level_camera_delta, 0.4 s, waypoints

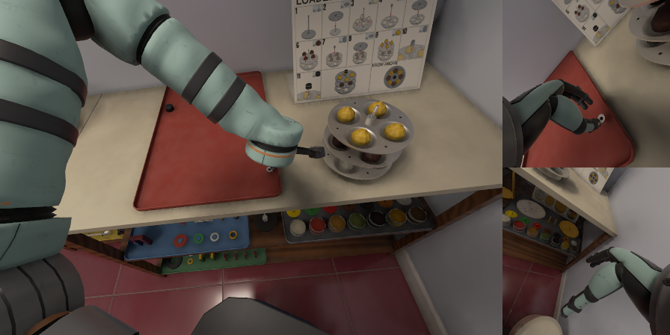R 448 428 -58, -9 99 -4, 37 8 92, 81, tips 13 -10 103, 18 89 104, 3 90 105. L 11 410 316, 0 100 0, 14 0 -99, 28, tips 13 -19 104, 20 -59 105, 6 -60 105. Base. Head 22 41. Camera 474, -7 81 58, 100 9 0

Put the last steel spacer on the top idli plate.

R501500500500500500500 L496511499499501500499t500500500i500500500m500500500 B500500500
